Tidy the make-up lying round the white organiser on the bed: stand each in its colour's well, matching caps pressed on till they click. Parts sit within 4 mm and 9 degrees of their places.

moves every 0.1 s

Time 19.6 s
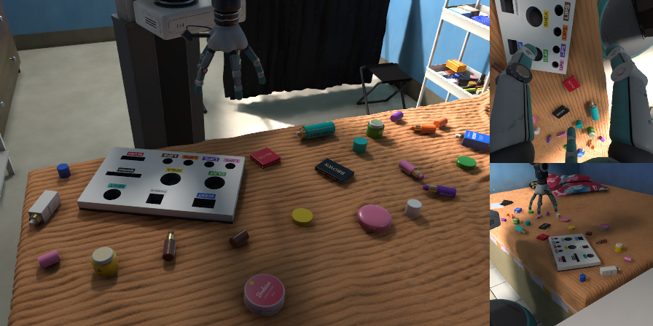C536 R490623509500600500580500561158t500410647i585472647m553573647r447573647l415472647e459496582

R499499500
R499498499500502500500
R497496497500504500500
R494494492500509500500
R492493486500516500500
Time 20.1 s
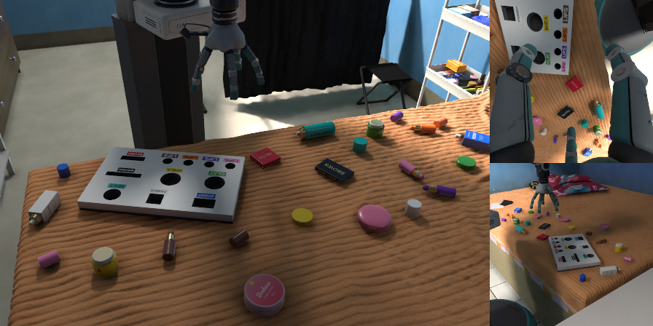C536 R489621506500600500586500552158t500410647i585472647m553573647r447573647l415472647e459496581

R489494482500522500500
R486495478500527500500
R484495477500529500500
R482495477499529500500
R481496477499529500500
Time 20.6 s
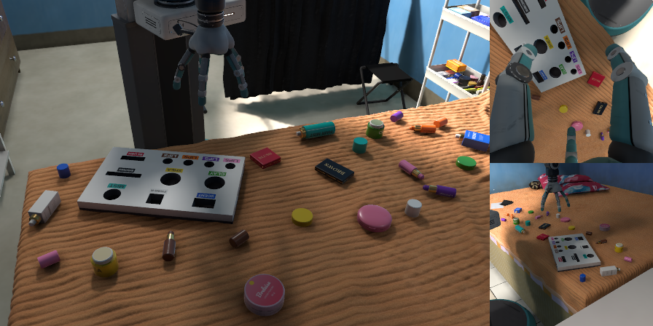C536 R481618494500600500600500502158t500410647i585472647m553573647r447573647l415472647e457498575

R481497477500529500500
R481498478500529500500
R480498478500529500500
R479498479500529500500
R478498480499530500500
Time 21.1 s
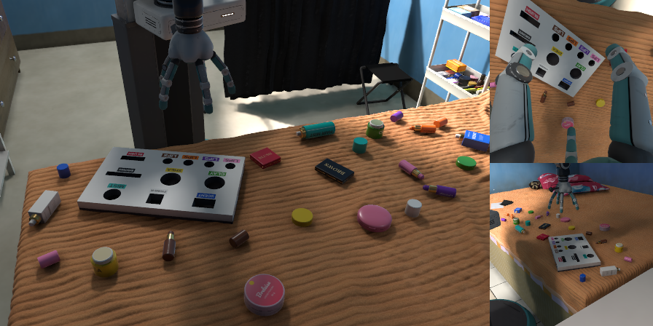C536 R470618481500600501585500448158t500410647i585472647m553573647r447573647l415472647e454502568

R477498481499530501500
R476498481500529501500
R475500481500529500500
R475500482499529500500
R474500484499529500500
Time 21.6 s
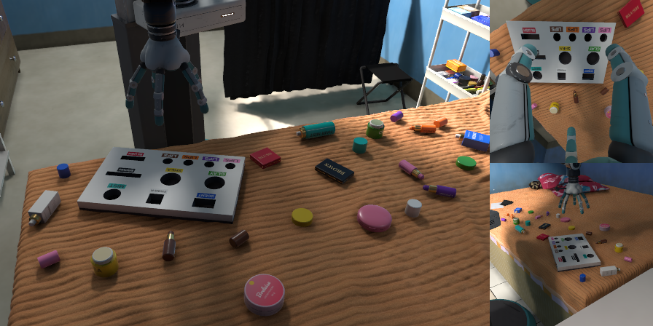C536 R456618471500600500544500410158t500410647i585472647m553573647r447573647l415472647e450506561

R474500484500529500500
R473500484500529500500
R472500485500529500500
R472500487499529500500
R472502488499529501500
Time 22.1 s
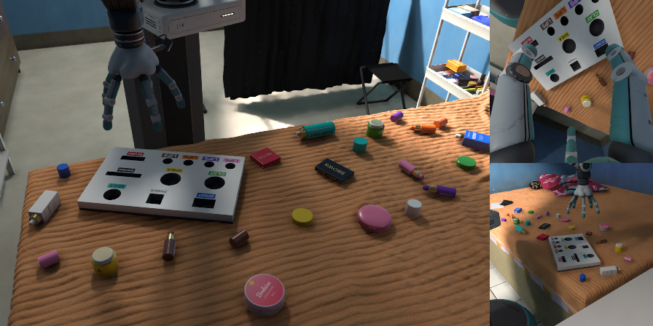C536 R441618462500600500489500401158t500410647i585472647m553573647r447573647l415472647e444511555

R471502488500529501500
R470502489500530500500
R469501490499530500500
R469501491500529500500
R469503492500529500500
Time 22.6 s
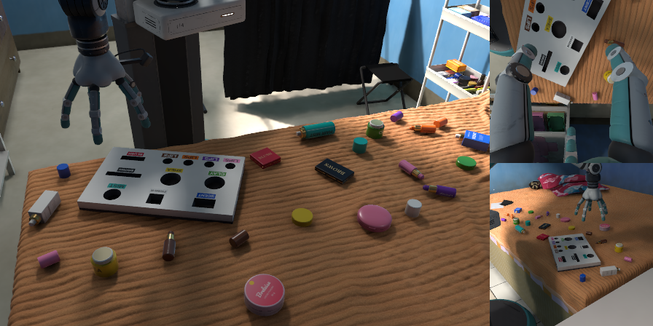C536 R424620456500600501437501422158t500410647i585472647m553573647r447573647l415472647e437517549

R469503492499529501500
R468503494500529501500
R468503495500529500500
R468504496499529500500
R467504497499529500500
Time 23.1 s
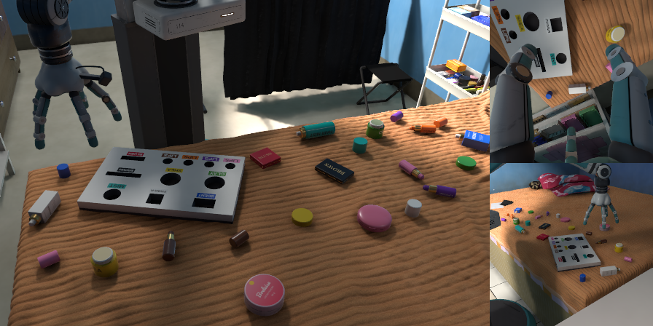C536 R406623452500600500405500468158t500410647i585472647m553573647r447573647l415472647e429524545

R467505498500529500500
R467506499500529501500
R467506499500529501500
R467507501499529500500
R470508502499527500500
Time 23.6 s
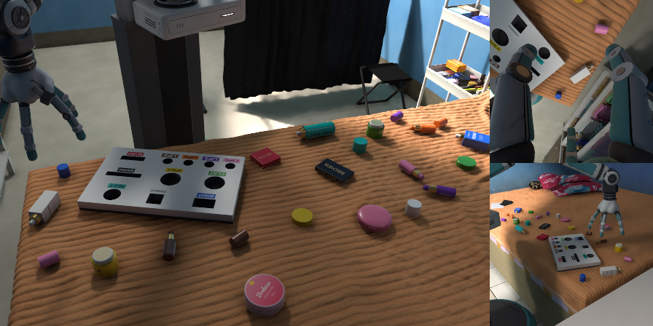C536 R388627451501600500403501523158t500410647i585472647m553573647r447573647l415472647e421531543

R474508503500523501500
R481508503500516501500
R489507502500510500500
R495504502500505500500
hold
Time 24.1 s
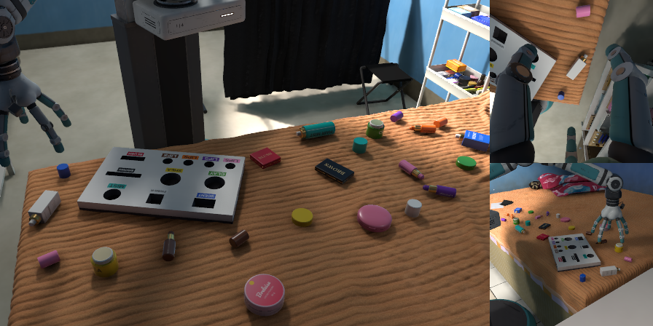C536 R381631452500600501410500544158t500410647i585472647m553573647r447573647l415472647e416536542

hold
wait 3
R500497502
hold
hold
hold
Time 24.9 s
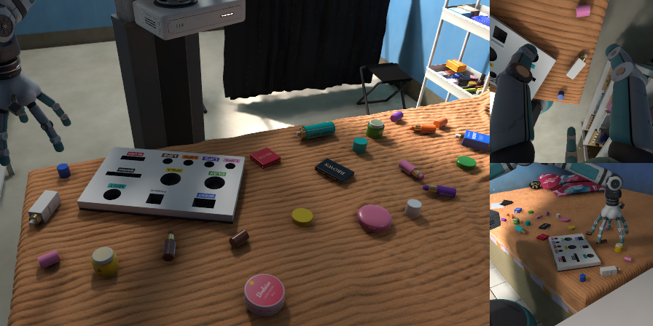C536 R381630452500600501410500544158t500410647i585472647m553573647r447573647l415472647e416535542

B501498500
B504490500
B509477500
B513466501
B514464501
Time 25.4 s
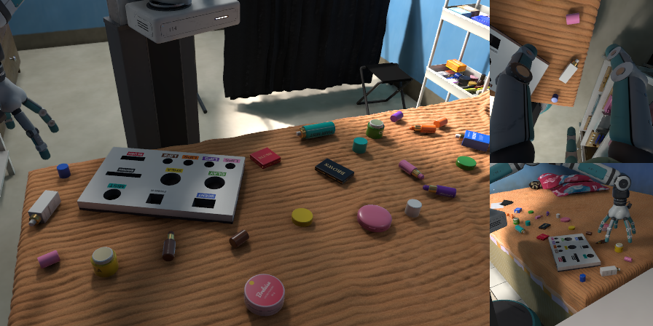C536 R375630442500600500410500544158t500410647i585472647m553573647r447573647l415472647e411535534

B510474500
B504489500
hold
hold
hold
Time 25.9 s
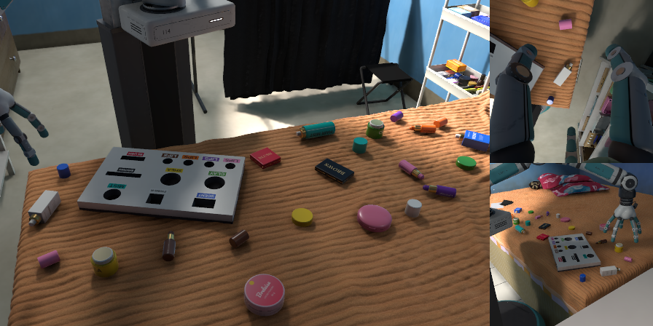C536 R373630439500600500410500544158t500410647i585472647m553573647r447573647l415472647e408534528

hold
hold
hold
hold
R500499501
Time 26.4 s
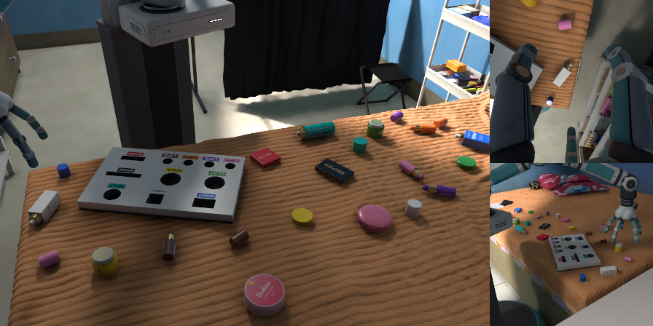C536 R372630438500600501410500544158t500410647i585472647m553573647r447573647l415472647e408535528

R500503501e500505499
R500508502e500510500
R500514502e500516500
R500519501e500521499
R501524501e500523499
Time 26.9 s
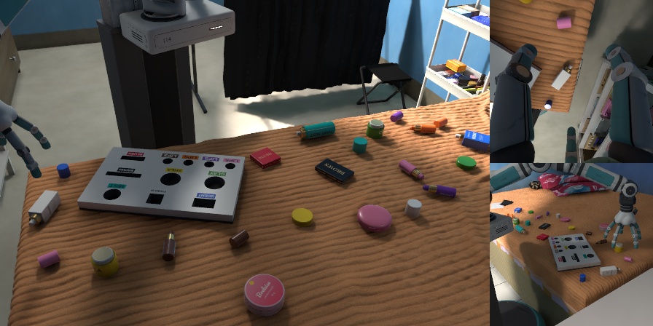C536 R372639438500600501410500544158t500410647i585472647m553573647r447573647l415472647e408542528

R501525501e500524499
R500523501e500523499
R500519501e500521500
R500518502e500520500
R500518502e500521500
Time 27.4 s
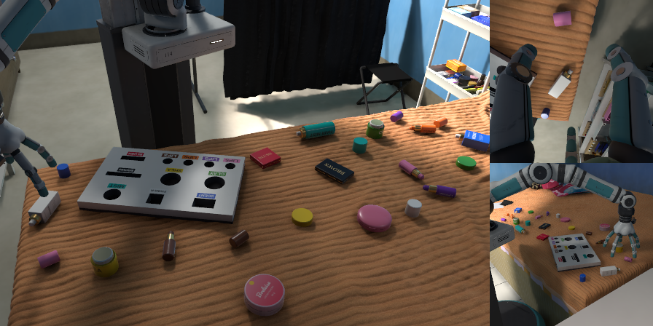C536 R372651438500600501410500544158t500410647i585472647m553573647r447573647l415472647e408554527

R500520501e500522500
R500520501e500522499
R500519501e500521500
R500518501e500521500
R500519501e500522500
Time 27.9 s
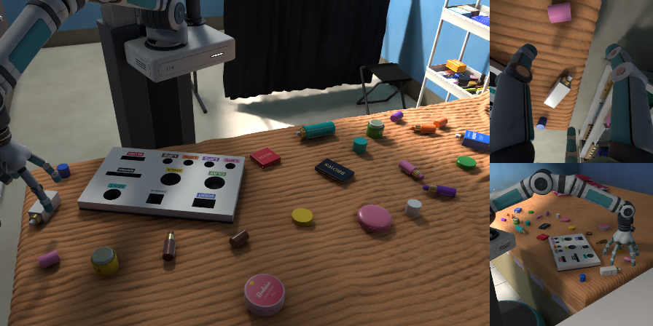C536 R372663438500600501410500544158t500410647i585472647m553573647r447573647l415472647e407565527

R500520501e500522500
R500519501e500521500
R501515501e500519500
R501509501e500515501
hold
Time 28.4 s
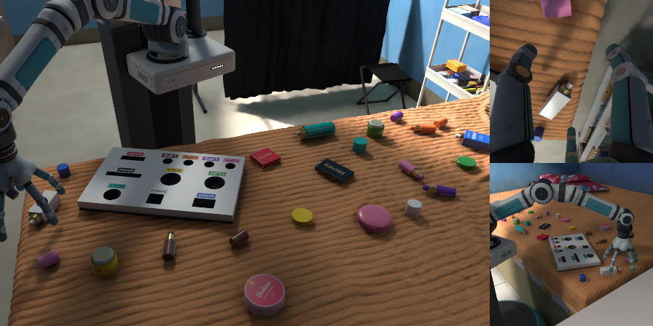C536 R372671438500600501410500544158t500410647i585472647m553573647r447573647l415472647e408576528

R500499501
hold
hold
hold
Rt500491495i507498496m499499499r501499499l501500499
Rt500477486i515495492m497496501r508489504l513504504
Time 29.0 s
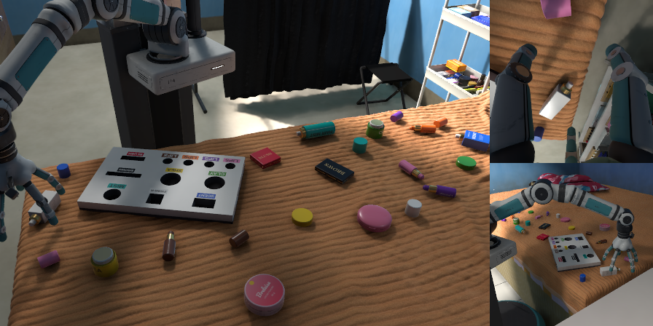C536 R372671438500600501410500544158t500409646i586472646m553572647r447572647l415472647e408576528

Rt500475483i516495491m497495501r509488504l514505504
Rt500480485i515495490m496494501r509487503l515505503
Ri512496491m496494501r506491502l510503502
Ri511497491m496495500r505493500l508503500
Rm496495500r505494500l507502500
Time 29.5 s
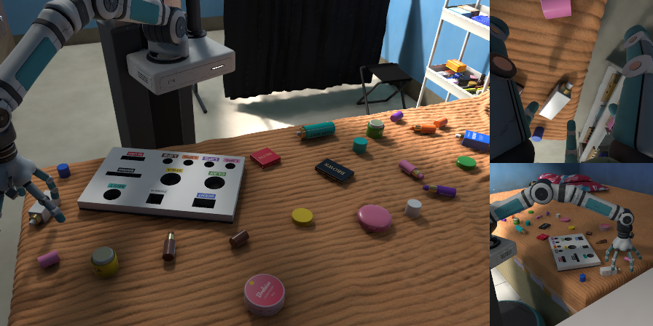C536 R372671438500600501410500544158t500382627i608465633m547564648r458557651l432478651e408576528

Ri504499496m496495500r504495499l506502499
Rm496494500r504495499l506502499
Rm496494500r504495499l506502499
Rm496495500r504495499l506502499
Rm496495499r503495498l506502498
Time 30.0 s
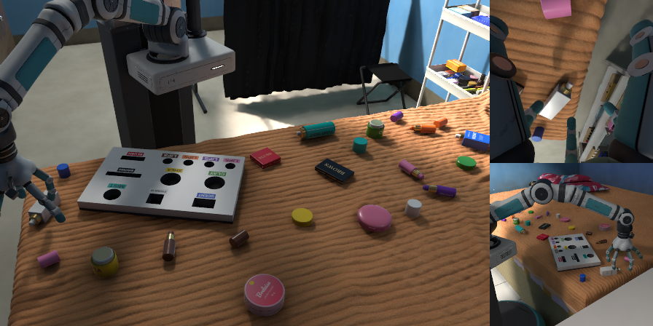C536 R372671438500600501410500544150t500381627i610464630m541556648r465549649l442481649e408576528

Rr503495498l506502498
R500503502r503496498l505502498
R500508503r502497499l503501499
R501515503
R502519503499501500500
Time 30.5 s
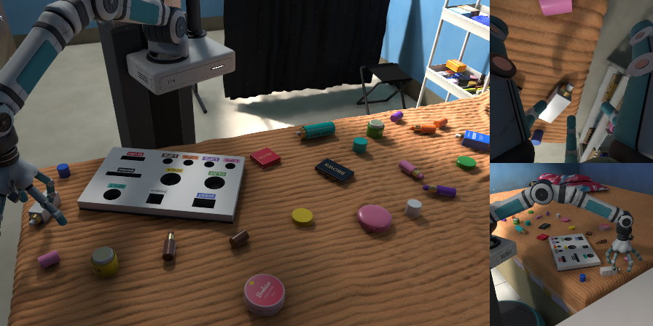C536 R372675439500600501410500544142t500381627i610464630m538553647r468543647l449483647e407577527

R501518503
R500513502
R500509501
R500507500
hold
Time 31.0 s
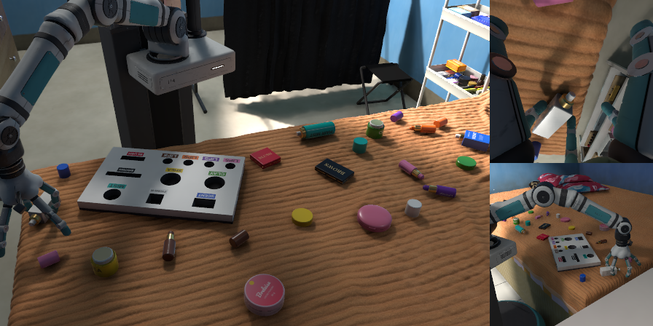C536 R373683439500600500411500545142t500381627i610464630m538553647r469543647l449483647e407580526

hold
hold
Rr508489500l513504500
hold
Rr507490500l513504500
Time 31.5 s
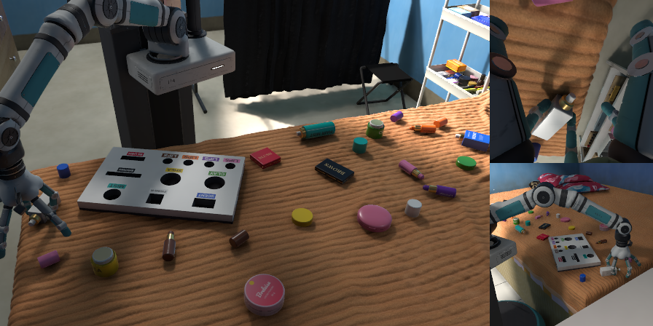C536 R373683439500600500411500545135t500381627i610464630m538553647r475535647l458486647e407580526

Rl509503499
Rr503496499l510504498
Rr503494498l510505497
Rr503492498l510506497
Rr501490497l506507497
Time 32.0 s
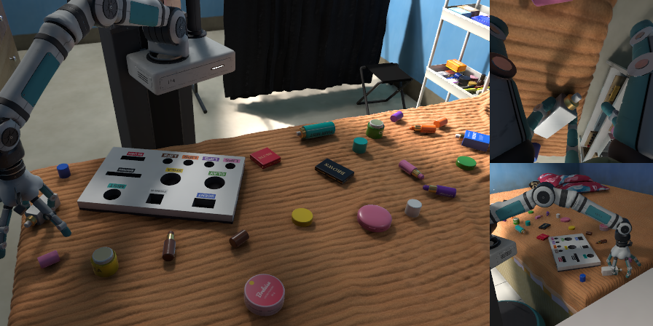C536 R373683439500600500411500545133t500381627i610464630m538553647r479533647l468487646e407580526

Rr499488497l502508498
Rr497487497l497509499
hold
hold
R500494501
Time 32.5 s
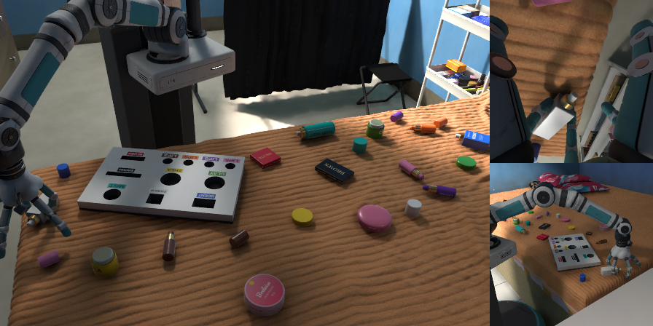C536 R373683439500600500411500545132t500381627i610464630m538553647r478531646l462487646e407580526

R500487501
R500479501
R501473501
R501474501
R500481501
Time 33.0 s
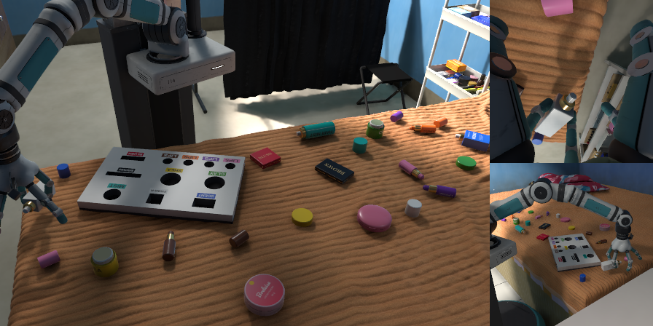C536 R373672439500600500411500545132t500381627i610464630m538553647r478531646l461487647e408575528

R500490501
hold
hold
B500501500
B501505500
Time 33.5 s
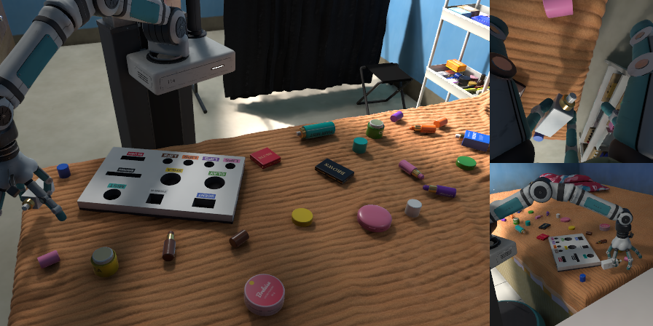C536 R373671439500600500411500545132t500381627i610464630m538553647r478531646l461487647e408574529

B503514500
B505524500
B507534500
B508542500
R500498501 B510549500
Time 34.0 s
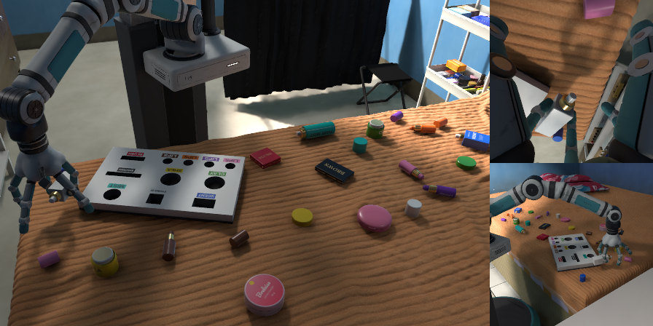C536 R386671445500600500411500545132t500381627i610464630m538553647r478531646l461487647e422574535

B511555499
B512560499
B513563500
B514565500
B514565500
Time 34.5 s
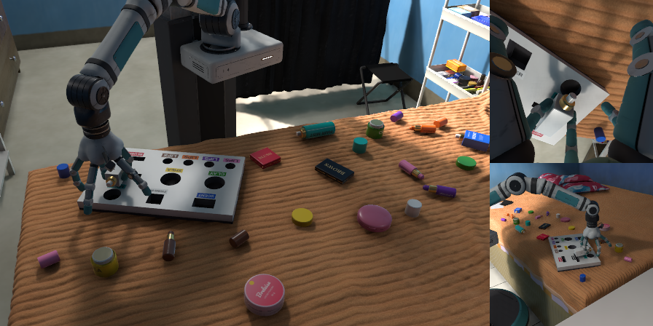C536 R420670462500600500411500545132t500381627i610464630m538553647r478531646l461487647e452574550

B513564500
B512562500
B512558499
B511552499
B509545500
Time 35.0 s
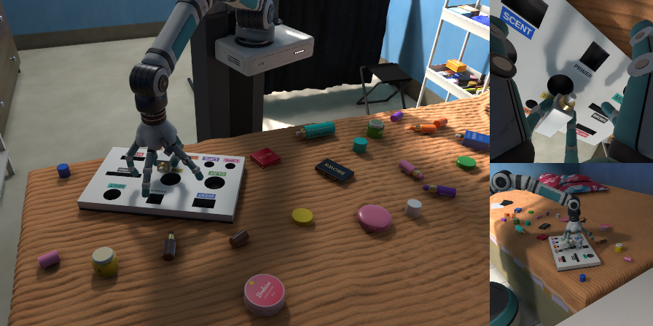C536 R449670476500600500411500545132t500381627i610464630m538553647r478531646l461487647e482574565

B508537500
B506529500
B504520500
B502510500
hold
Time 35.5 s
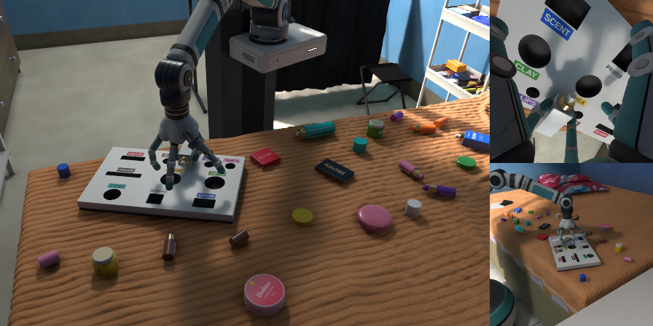C536 R460670481500600500411500545132t500381627i610464630m538553647r478531646l461487647e495574571

hold
hold
hold
R501497501
R499492500
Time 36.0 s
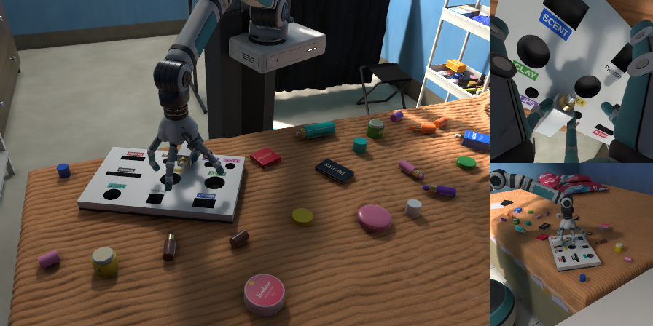C536 R459670481500600500411500545132t500381627i610464630m538553647r478531646l461487647e495574571

R496487499498501501500
R488481494494503505500
R479477488490504508500
R470480483485505511500
R464485479481506513500
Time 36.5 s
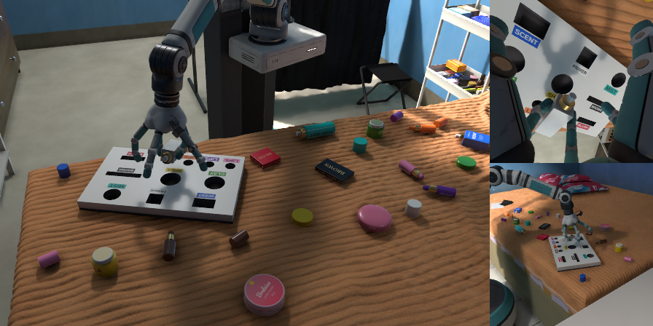C536 R448661474486597482414497552132t500381627i610464630m538553647r478530646l461487647e495569574

R464487478479506514500
R467488479477504513500
R472488480476502512500
R476487481476501511500
R483486482475499509500
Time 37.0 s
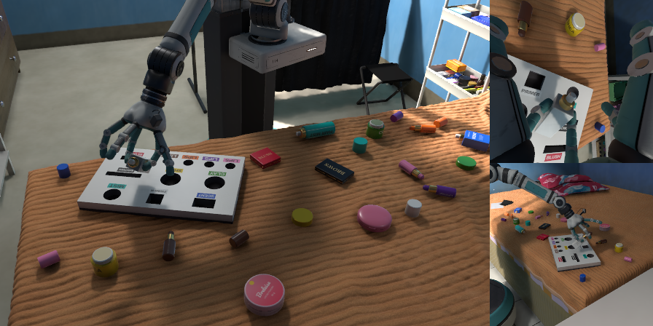C536 R431654461465576445418503557132t500381627i610464630m538553647r478530646l461487647e493564579

R490485484475497507500
R497485488476495506500
R503486491476494504500
R509487495476492502500
R515489498477490500500
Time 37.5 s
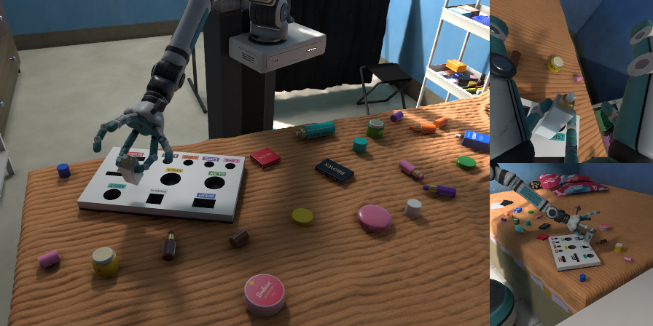C536 R432646454468541414411519542132t500381627i610464630m538553647r478530646l460487647e491562582

R520492502478489499500
R523496506479489498500
R522504509482490497500
R519512510486492497500
R512514507491495498500
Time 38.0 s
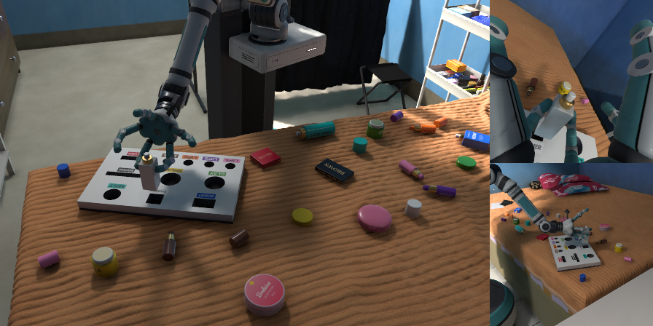C536 R444648457485512402407533518132t500381627i610464630m538553647r478530646l460487647e488566580

R505512504
R501506502
hold
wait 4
R500498500
hold
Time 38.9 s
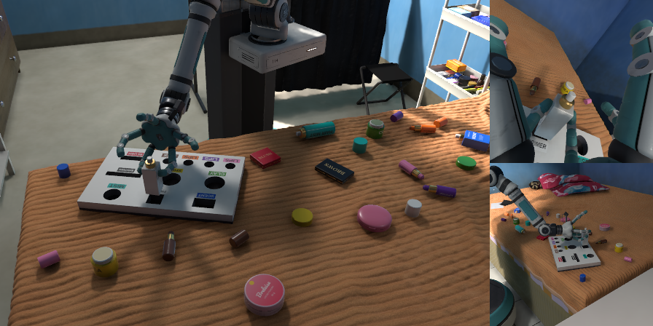C536 R444651458486511402407534517132t500381627i610464630m538553647r478530646l460487647e487568579

hold
hold
R502500499500499502500
R503502497502498504500
R505504495503498506500
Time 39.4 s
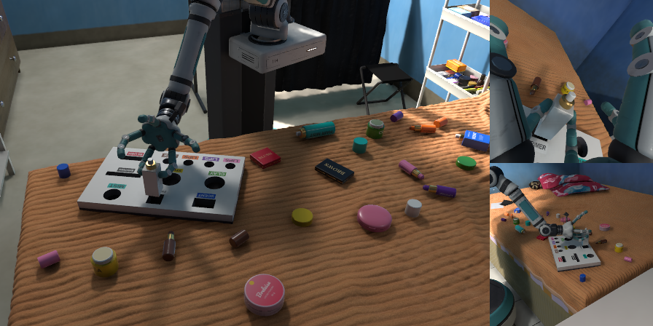C536 R445652457487512401406531516132t500381627i610464630m538553647r478530646l460487647e487569578

R506504494504498508500
R505505496503498506500
R503505499502498503500
R501504500
R500502501
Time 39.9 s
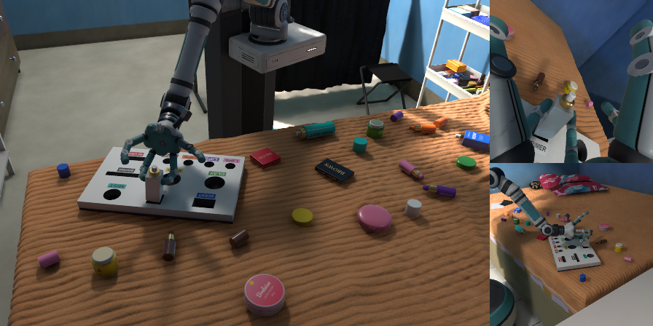C536 R447655454489515402403522514132t500381627i610464630m538553647r478530646l460487647e487571577

R501501500
R501500500
R501500500499500500500
R501500501498500498500
R498501504495500496500
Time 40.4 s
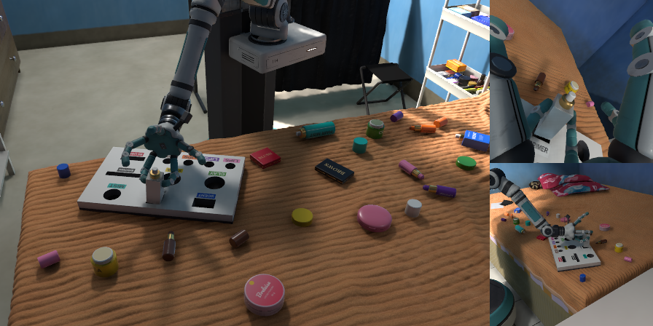C536 R447656454490514402404523513132t500381627i610464630m538553647r478530646l460487647e487572576

R495502507493501494500
R494503508492500493500
R495502507492500494500
R496503506495500496500
R497503504497500497500
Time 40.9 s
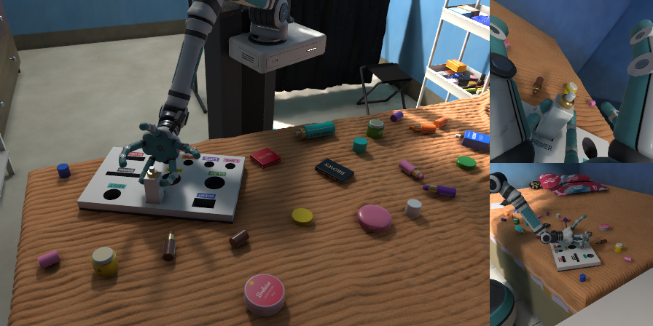C536 R444658457490503401407535510132t500381627i610464630m538553647r478530646l460487647e483577575

R498504503
R499505502
R500505501
R500505501
hold
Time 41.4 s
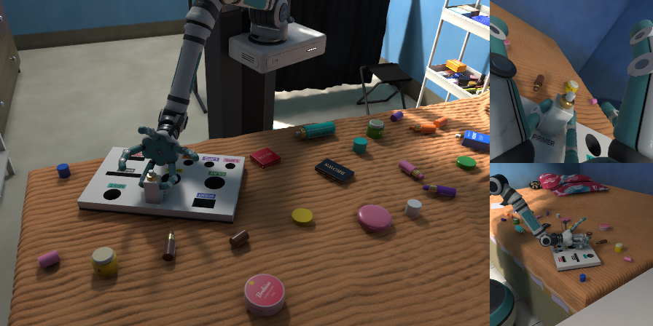C536 R444661458490502401407536510132t500381627i610464630m538553647r478530646l460487647e482579574

R500500501
hold
hold
Rr493510500l489497500
Rl487496500
Rr492511500l486496500
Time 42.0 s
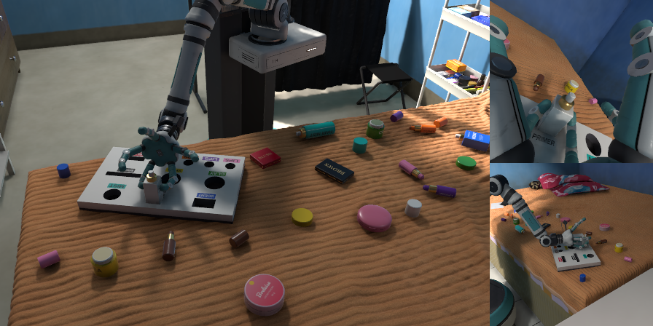C536 R444661458490502401407536510136t500381627i610464630m538553647r474536646l453486647e482580574

Rr492511500l490496500
Rr496506500l498499500
Rr498502501l502500500
Rl504501500
hold
Rr501499500
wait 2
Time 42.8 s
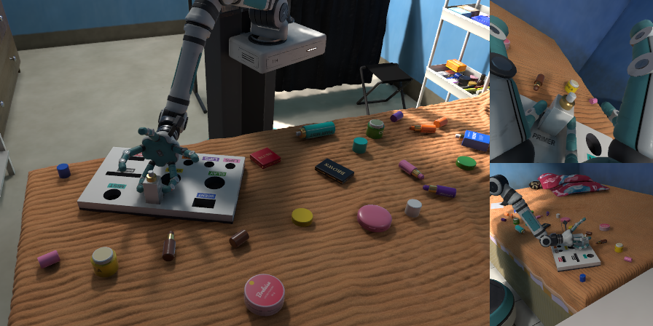C536 R444661458490502401407536510142t500381627i610464630m538553647r468544647l449484647e482580574

R501492501
R501485500
R501475499500500501500
R502467499501500503500
R508465497505500510500
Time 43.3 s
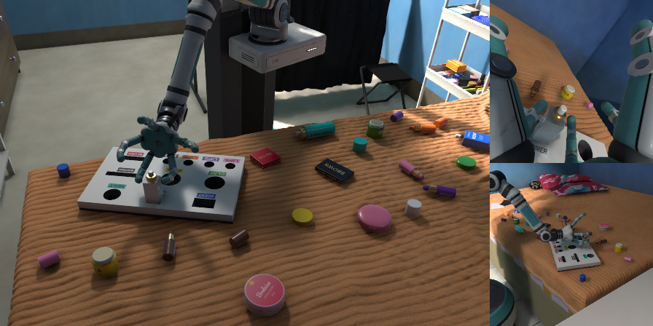C536 R444652457490502401407534510142t500381627i610464630m538553647r469543647l449484647e484573577

R515468495509499517500
R521476495511499522500
R525485496513498525500
R526492499514497526500
R527495501513496526500
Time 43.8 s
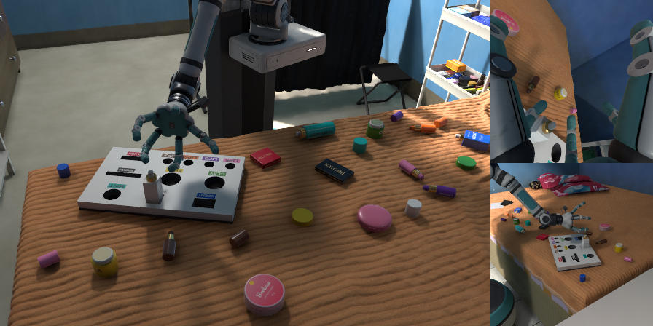C536 R455642455488520403401491510142t500381627i610464630m538553647r469543647l449484647e495559583

R528499504513494525500
R528501505514493525500
R528502507514492525500
R530504509514491524500
R530504510514490523500
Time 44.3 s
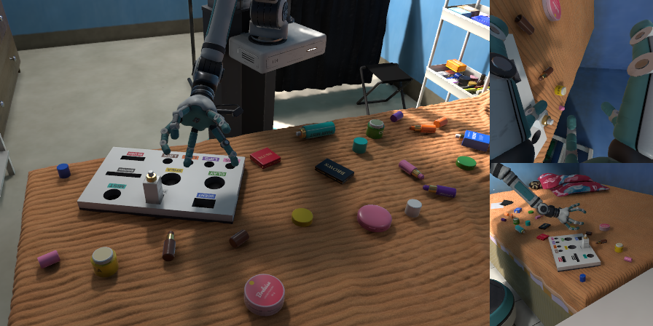C536 R471643458488539409417446489142t500381627i610464630m538553647r469543647l449484647e504551587

R530505512514489523500
R530506514514487522500
R530507515514486522500
R529507516514486521500
R530507517514485520500
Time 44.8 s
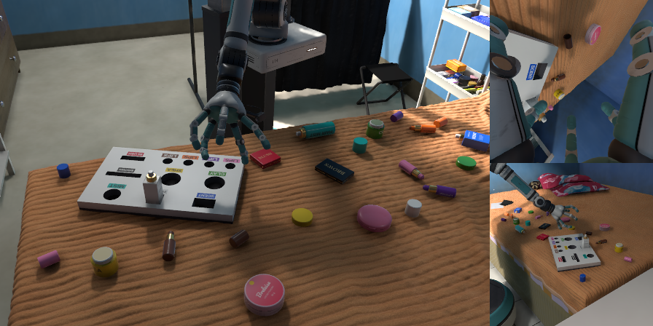C536 R487648465488557419452425455142t500381627i610464630m538553647r469543647l449484647e512546592

R529506519514483520500
R528508520514482519500
R527508521514481518500
R528508523514481517500
R527507523513481516500
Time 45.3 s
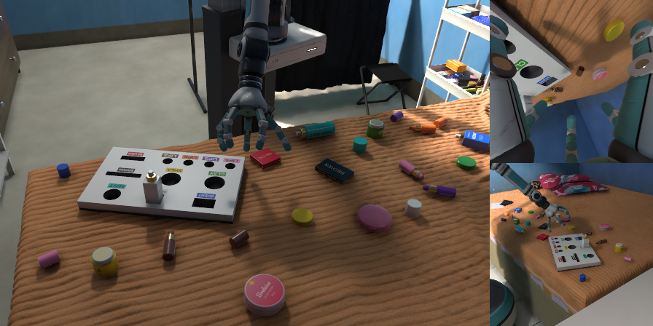C536 R503653477491573432500432427142t500381627i610464630m538553647r469543647l449484647e518542597

R526507523512480514500
R526507524512479513500
R526507526513478514500
R525507528513477513500
R523506529512477512500
